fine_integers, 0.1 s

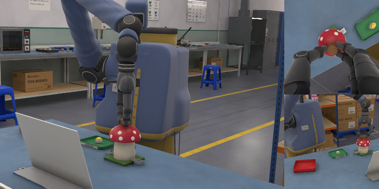R 635 232 957, -1 0 -100, -83 -55 0, 22, tips 0 -23 176, 15 21 177, -15 22 177. Camera 1955 882 1309, -90 -40 -17, -41 91 3
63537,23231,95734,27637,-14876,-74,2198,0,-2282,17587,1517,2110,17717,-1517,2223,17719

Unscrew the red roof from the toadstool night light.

63391,23357,95755,30280,-8279,-77,683,0,-210,16734,1517,714,17219,-1517,747,17185
